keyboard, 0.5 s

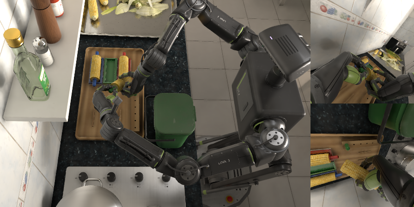R -68 1061 734, -82 48 31, 21 76 -61, 39, tips 17 23 124, 24 78 125, 7 77 125, -10 43 56, -22 42 51. L -102 1012 664, 37 46 80, 89 5 -45, 6, tips 18 -38 123, 23 -57 124, 6 -60 124, -10 -41 57, -21 -40 52. Base. Camera 1227, 6 86 51, 100 -7 0

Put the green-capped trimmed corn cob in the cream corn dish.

R> x15 thumb 2 0 -1 middle 0 -1 0 L> d5 f10 w12 l1 x6 thumb 0 -6 -4 index 0 4 -2 middle -1 4 -2 ring -1 -1 -2
